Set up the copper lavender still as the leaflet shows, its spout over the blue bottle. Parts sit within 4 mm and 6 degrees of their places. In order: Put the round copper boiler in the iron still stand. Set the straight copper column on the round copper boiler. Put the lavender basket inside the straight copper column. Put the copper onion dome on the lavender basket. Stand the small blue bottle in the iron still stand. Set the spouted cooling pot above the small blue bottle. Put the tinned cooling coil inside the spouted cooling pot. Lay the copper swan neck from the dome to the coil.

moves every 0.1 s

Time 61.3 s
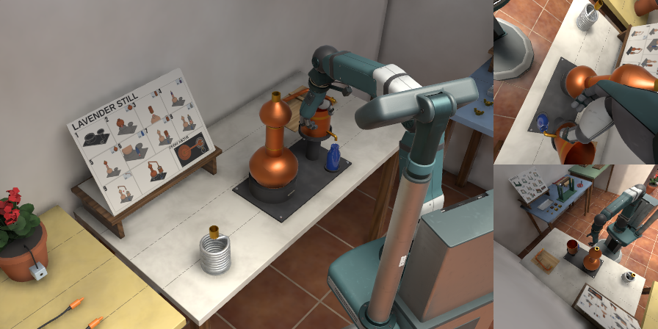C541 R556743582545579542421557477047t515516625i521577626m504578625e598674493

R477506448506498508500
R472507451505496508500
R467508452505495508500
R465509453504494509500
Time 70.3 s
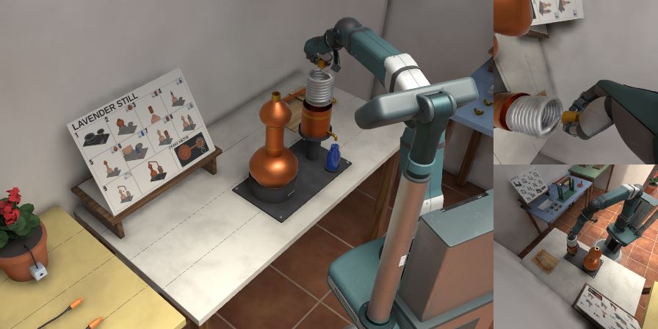C541 R557714620531582548416500554020t515527624i521562626m504561625e598675499

hold
hold
hold
R500505500499501501500
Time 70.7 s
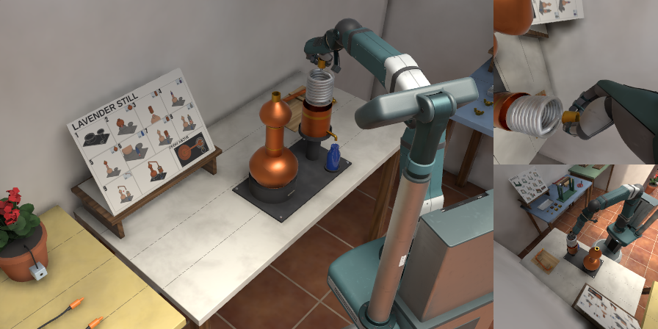C541 R558714620531582548416500554020t515527624i521562626m504561625e598675499

R500511500498502502500
R500513501
R500512500499501501500
R500513500
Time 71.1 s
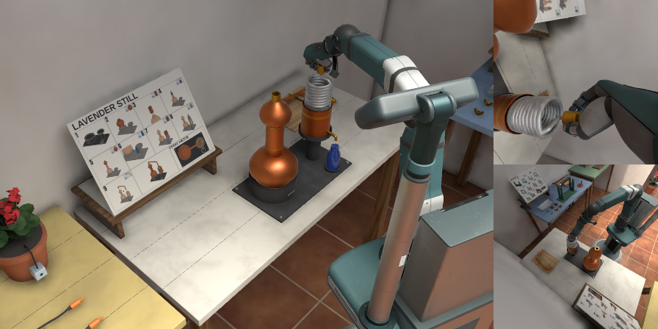C541 R557720620530584546417499556020t515527624i521562626m504561625e598675500

R500517500
R500520500
R500523499
R500523499
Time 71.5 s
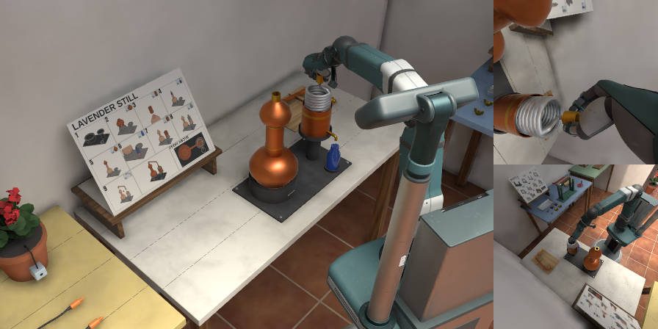C541 R557729621530584546417499556020t515527624i521562626m504561625e598675500

R500523499
R500523500
R500523500
R500521500
